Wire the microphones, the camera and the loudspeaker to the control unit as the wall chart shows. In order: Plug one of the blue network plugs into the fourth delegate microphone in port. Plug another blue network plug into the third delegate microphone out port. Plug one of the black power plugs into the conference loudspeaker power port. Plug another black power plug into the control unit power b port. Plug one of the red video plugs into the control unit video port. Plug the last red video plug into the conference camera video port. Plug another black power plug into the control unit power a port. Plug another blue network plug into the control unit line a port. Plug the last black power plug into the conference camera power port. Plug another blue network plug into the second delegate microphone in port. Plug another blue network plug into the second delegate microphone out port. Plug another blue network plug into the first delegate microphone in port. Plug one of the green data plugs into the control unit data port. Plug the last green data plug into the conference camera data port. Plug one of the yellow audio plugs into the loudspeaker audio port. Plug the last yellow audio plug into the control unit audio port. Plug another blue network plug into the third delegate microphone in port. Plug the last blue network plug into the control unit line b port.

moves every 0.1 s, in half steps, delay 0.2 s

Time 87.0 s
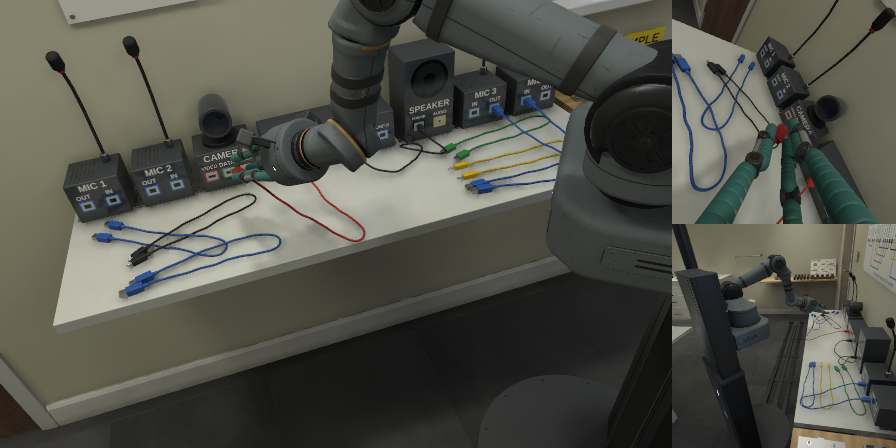C538 R446625450435545561467411531023e512538391

R457538517500538500500
R457544517500536500500
R455546518500536500500
R457548521500534500500
R461548526500528500500
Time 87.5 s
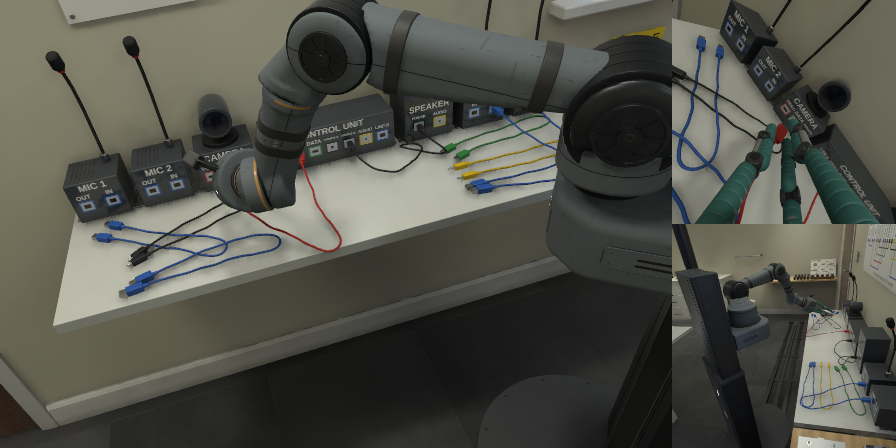C538 R435635455461546580480411541023e494555384

R472540533501516502500
R484526535501506502500
R492512523
hold
R498500501
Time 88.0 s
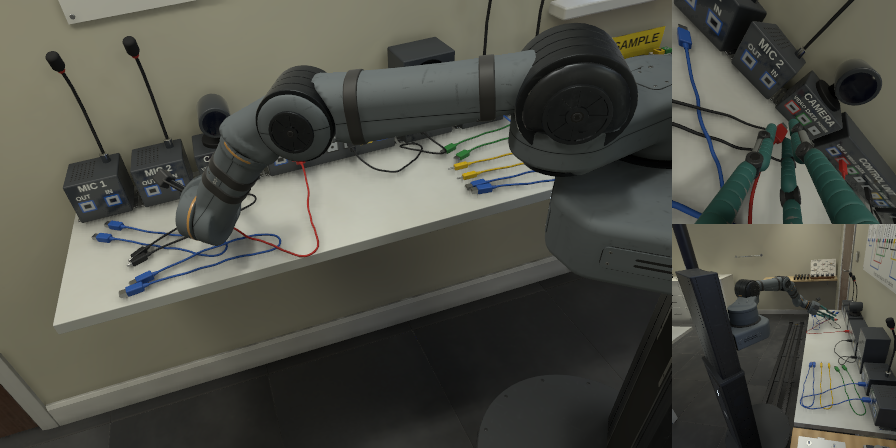C538 R427645463476545586488411543023e486571389

hold
hold
hold
hold
hold
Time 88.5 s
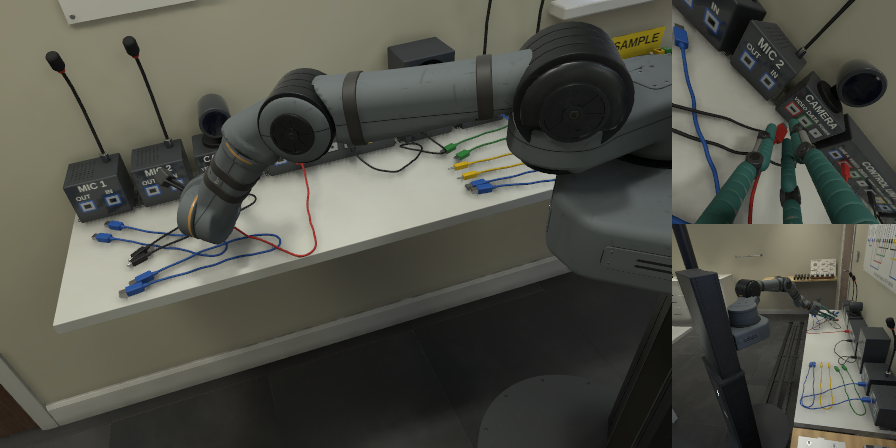C538 R427645463476545586488411543023e486571389

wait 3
R499500503
R494496517497498497500
R490494534496494495500
R487494544496494495500
R487496542497494497500
R487496533
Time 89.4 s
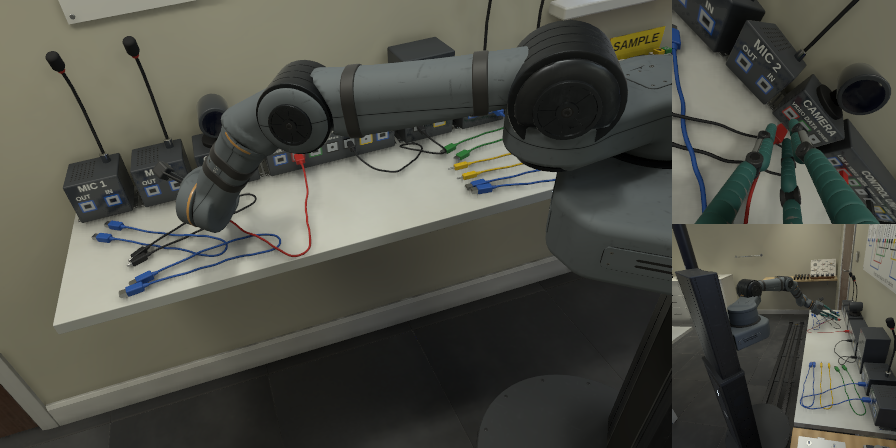C538 R425644470475548584483412545023e486569394

R493498524
R494500517
R496500517
R497500514
hold
